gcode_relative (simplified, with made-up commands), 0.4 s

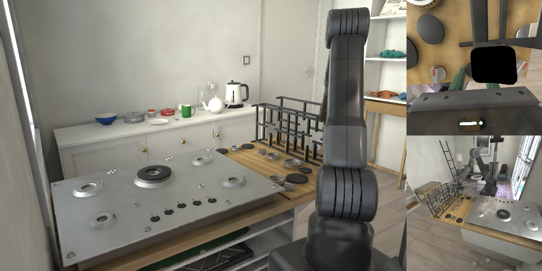R 387 -353 29, 9 2 -100, 10 -100 -1, 41. Base. Camera -372 528 519, 88 -38 -30, -40 -91 -4

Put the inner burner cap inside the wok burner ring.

G91 G1 X0.2 Y-0.5 Z14.8 A0.0 B0.0 C0.0 S27.3
